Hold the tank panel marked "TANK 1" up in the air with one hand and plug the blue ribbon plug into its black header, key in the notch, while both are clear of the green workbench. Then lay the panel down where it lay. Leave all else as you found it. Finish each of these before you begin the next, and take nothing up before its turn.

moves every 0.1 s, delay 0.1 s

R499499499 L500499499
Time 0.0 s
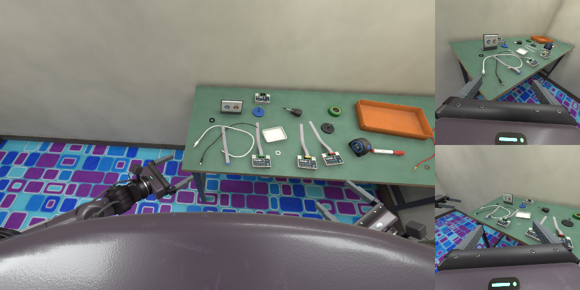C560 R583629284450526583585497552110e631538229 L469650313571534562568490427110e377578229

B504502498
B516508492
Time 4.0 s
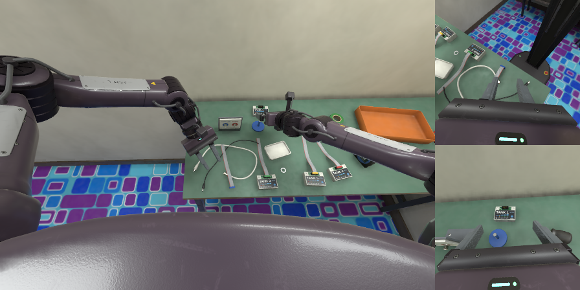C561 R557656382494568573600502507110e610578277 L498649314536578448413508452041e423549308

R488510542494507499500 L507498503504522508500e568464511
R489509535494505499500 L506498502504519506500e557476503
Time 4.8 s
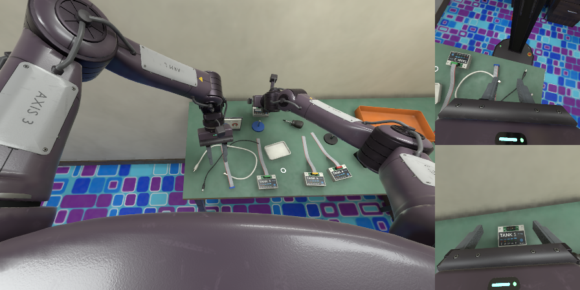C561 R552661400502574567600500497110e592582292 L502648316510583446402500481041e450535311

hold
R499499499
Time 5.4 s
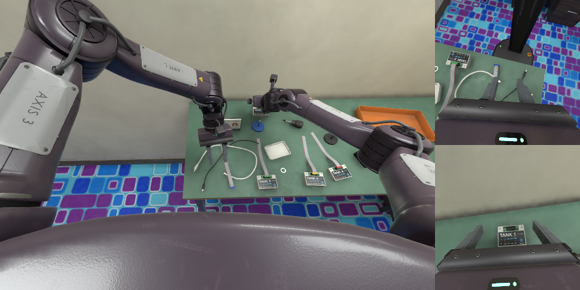C561 R552661399502574567600500497110e592582291 L501648315510583446402500481041e449535311

hold
R499498499
hold
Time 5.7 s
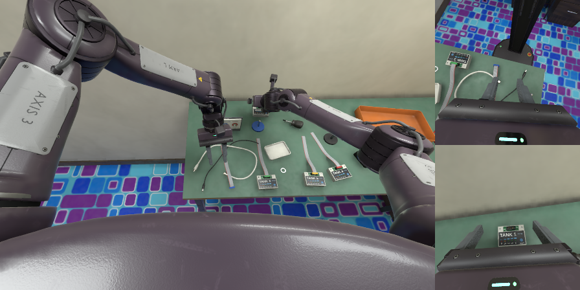C561 R552661400502574567600500497110e592582291 L501648315510583446402500481041e449535310

R500501499499500500490 L502503495
R502508500 L509513487
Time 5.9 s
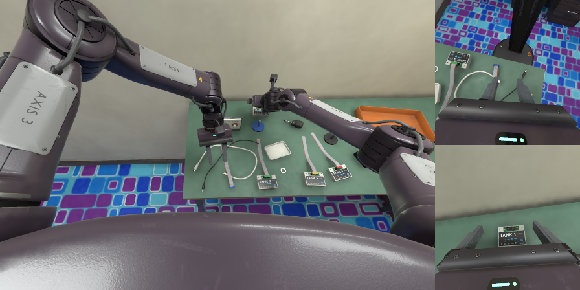C561 R552661400502575567600500497110e591582292 L502649315510583446402500481041e450536311

R503514501498500500500 L514521479
R503518501 L517525477
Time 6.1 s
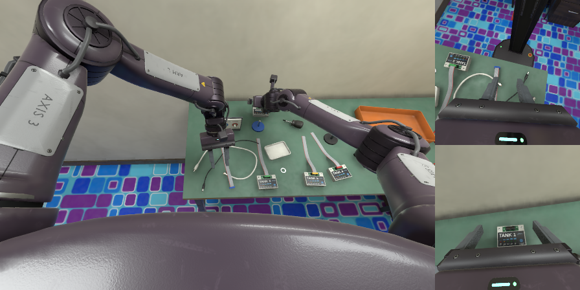C561 R553664400502575566600500497109e589583292 L505653311510583446402500481041e452539311

R502517502498500500500 L518526476
R501516503 L518526476
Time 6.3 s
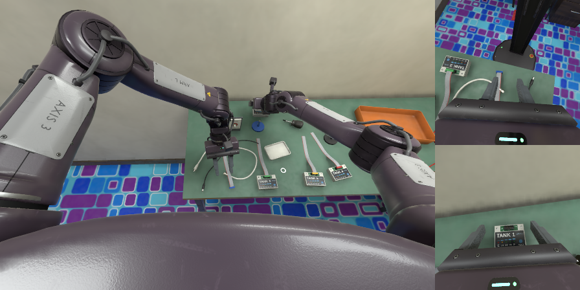C561 R554669401502577564600500497100e586584293 L509659306510583446402500481041e454544311

R500513503 L516524478
R499511501 L513520481
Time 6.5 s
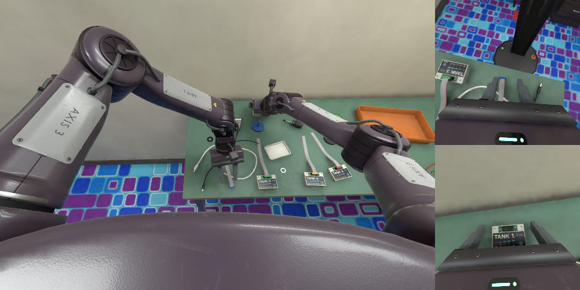C561 R554672402501577564600500497100e583585294 L513665301510583446402500481041e457549310

R499507500 L508513487
L504506494
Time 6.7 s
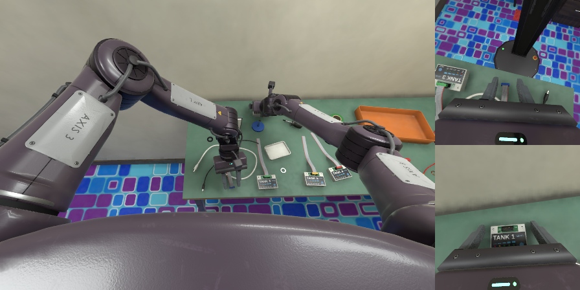C561 R554674402502577564600500497100e581586294 L515668298510583446402500481041e459552310

L500501498
hold
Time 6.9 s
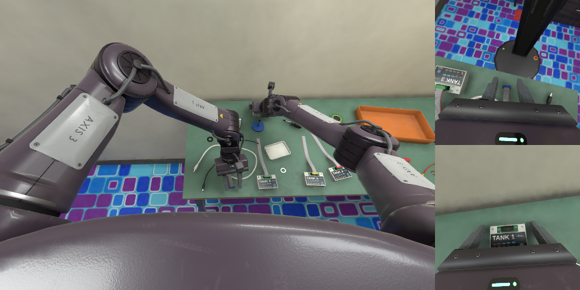C561 R554674402502577564600500497100e581586294 L516669298510583446402500481041e460552310

R499498498500500500460
R499498499500500500460
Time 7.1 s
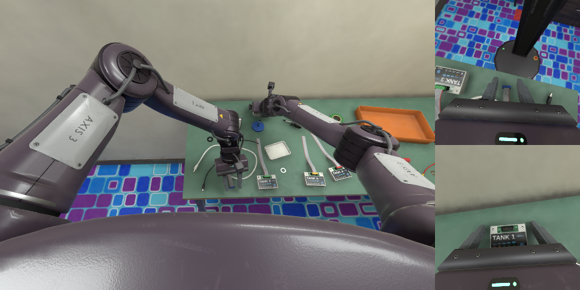C561 R554674402502577564600500497100e581586294 L516669298510583446402500481041e460552310

R500498499500500499460
hold
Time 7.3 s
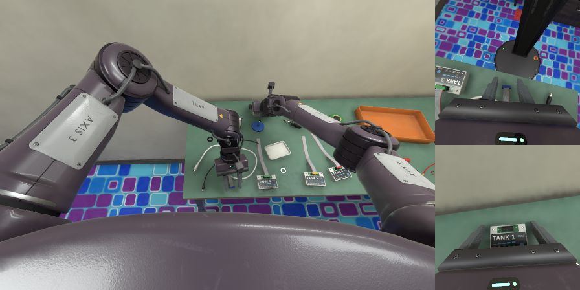C561 R554674403502577564600500497100e580586294 L516669298510583446402500481041e459552310

R499499498
R499499498501500500460
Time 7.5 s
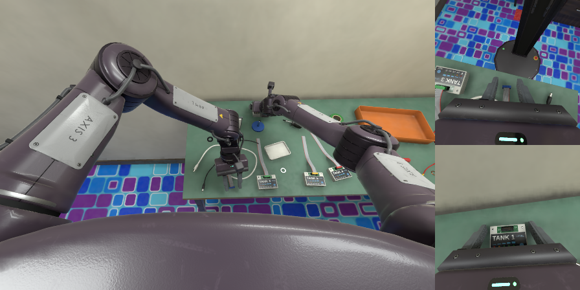C561 R554674403502577564600500497077e580586294 L516669298510583446402500481041e459552310

R499498498500500500460
R499499498500500500490
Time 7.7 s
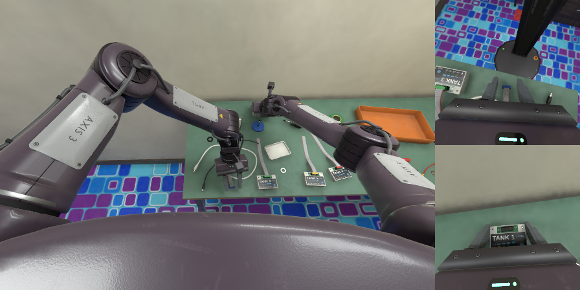C561 R554674402502577564600500497074e581586294 L516669298510583446402500481041e459552310

R499498499500500500490
R499498498500500500490
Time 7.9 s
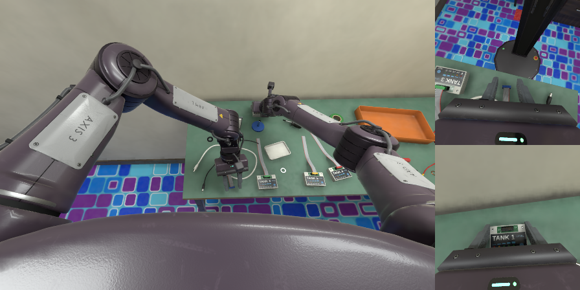C561 R554674402502577564600500497074e581586294 L516669298510583446402500481041e459552310

hold
hold
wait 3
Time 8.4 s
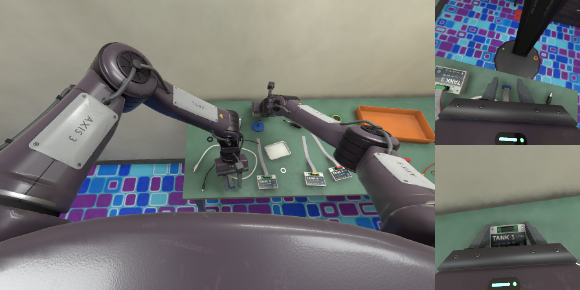C561 R554674402502577564600500497074e581586294 L516669298510583446402500481041e459552310

hold
R499499499
hold
R498499498
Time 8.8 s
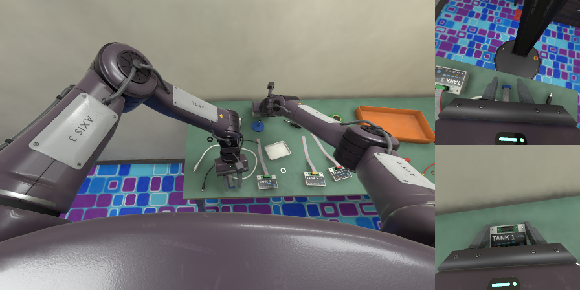C561 R554674403502577564600500497074e580586295 L516669298510583446402500481041e459552310

hold
hold
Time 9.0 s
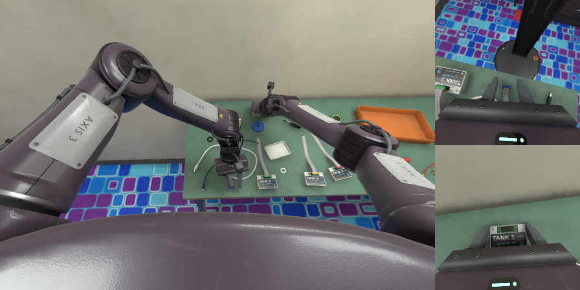C561 R554674402502577564600500497074e580586295 L516669298510583446402500481041e459552310

R500485498
R500470497
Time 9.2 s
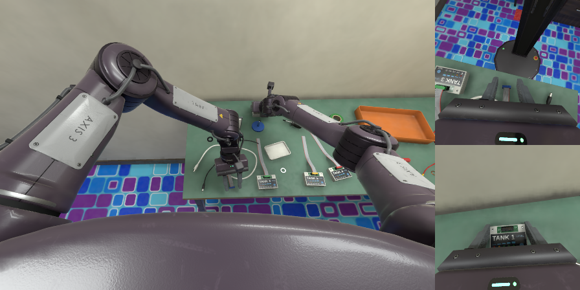C561 R554674402502577564600500497074e582585294 L516669298510583446402500481041e460552310

R500457496501498500500
R499453490501496500500
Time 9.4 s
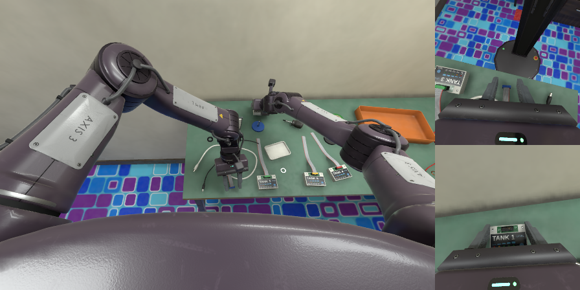C561 R554666402502577564600500498074e588582293 L516669297510583446402500481041e460552310

R500457479501492500500
R500466468501486500500
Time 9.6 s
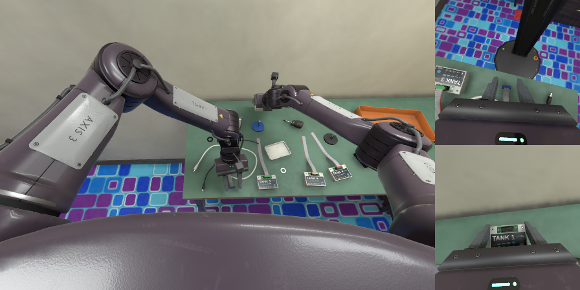C561 R554656399499576565600500502074e597578290 L516669297510583446402500481041e459552310

R500474461502483501500
R499479459502483501500
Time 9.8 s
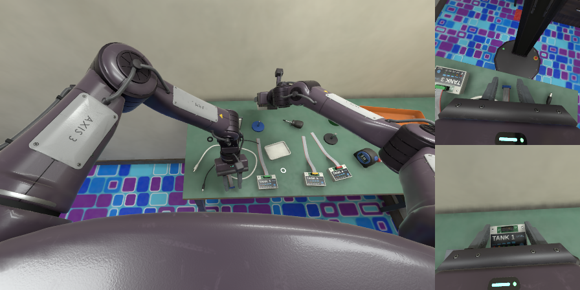C561 R554649391491575565599500513074e606575284 L516669298510583446402500481041e459552310

R499482459502483500500
R499482459502482500500
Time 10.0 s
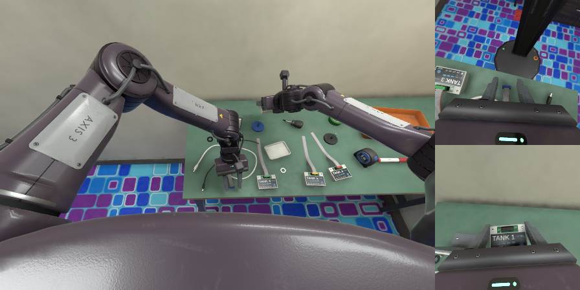C561 R554645383483574565597500526074e613572278 L515669298510583446402500481041e459552310

R499482458502482500500
R499481458502482500500
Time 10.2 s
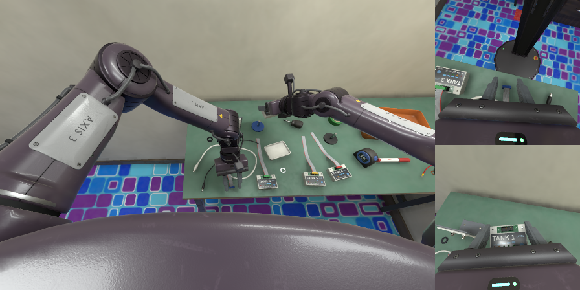C561 R554641374474573563592499538074e619568271 L515669298510583446402500481041e459552310

R499481457502482501500
R499481457502482501500
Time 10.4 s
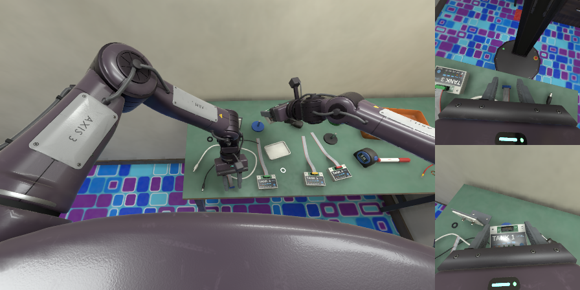C561 R554637365466572561586499550074e624564263 L515669298510583446402500481041e459552310

R499481458502482500500
R499481458502482500500
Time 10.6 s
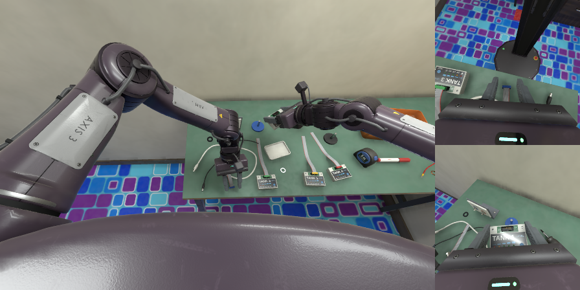C561 R554633356458571557579498561074e627560257 L515669298510583446402500481041e459552310

R500482458502483501500
R500483459502484501500
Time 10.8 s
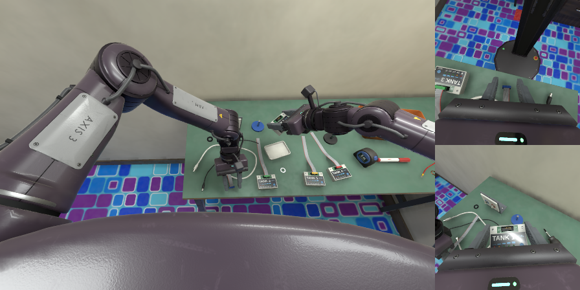C561 R554629347451570552570497571074e630556250 L515669298510583446402500481041e459552310

R500485465502486500500
R499488474501489500500
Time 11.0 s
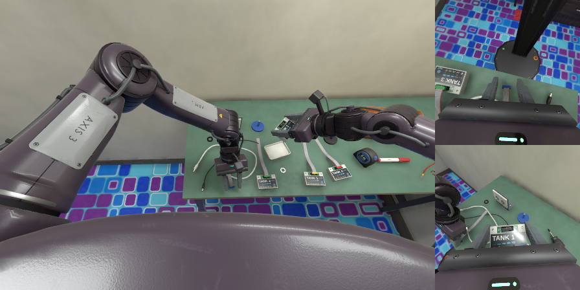C561 R554626338445569547562496578074e631552244 L515669298510583446402500481041e459552310

R499493486501493500500
hold
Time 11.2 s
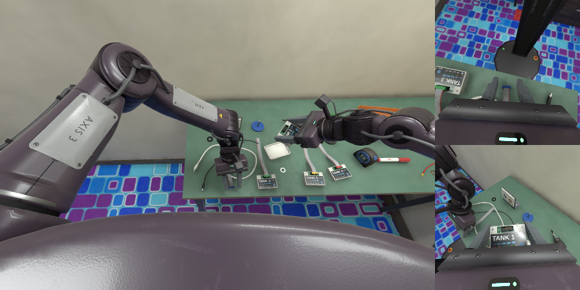C561 R555624334442569543556495583074e631551242 L515669298510583446402500481041e459552311

hold
hold
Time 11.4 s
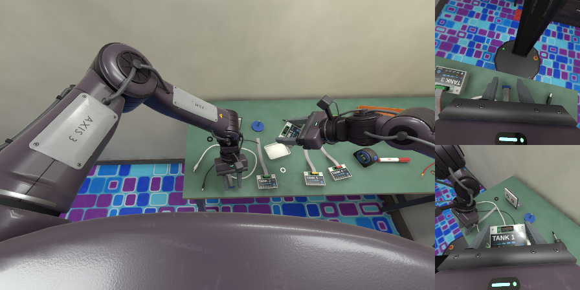C561 R555624333441569543555495583074e631551242 L515669298510583446402500481041e459552310

R499499498
hold
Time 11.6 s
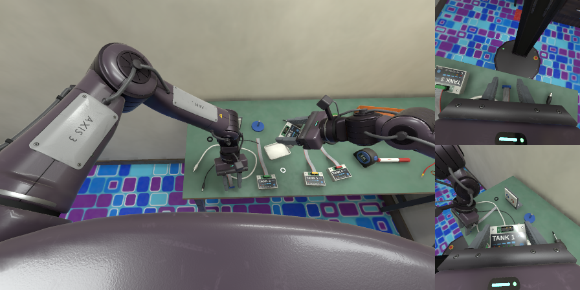C561 R555624333441569543555495583074e631550241 L515669298510583446402500481041e459552310

hold
hold
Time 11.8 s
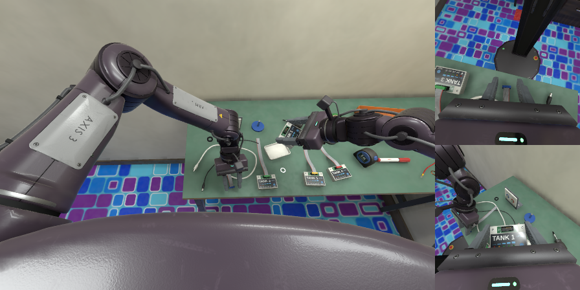C561 R555624333441569543555495583074e631550241 L515669298510583446402500481041e459552310

hold
L499504501498501499492
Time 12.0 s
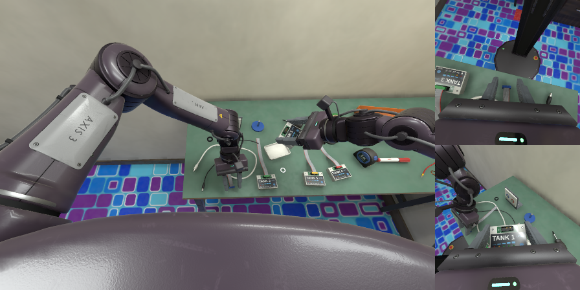C561 R555624333441569543555495583074e631550241 L515669298510583446402500481041e459552310

R499499498 L499509501497501499500
L499511500498500499500
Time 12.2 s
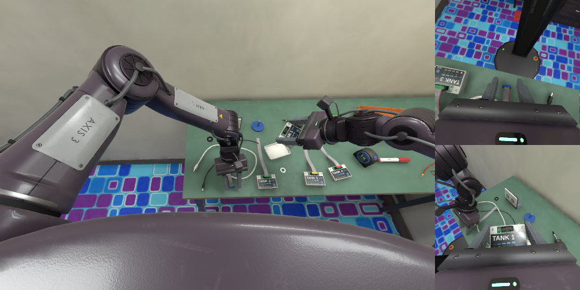C561 R555624333441569543555495583074e631550241 L515671299511582444402500482035e460555310

L499510500
hold
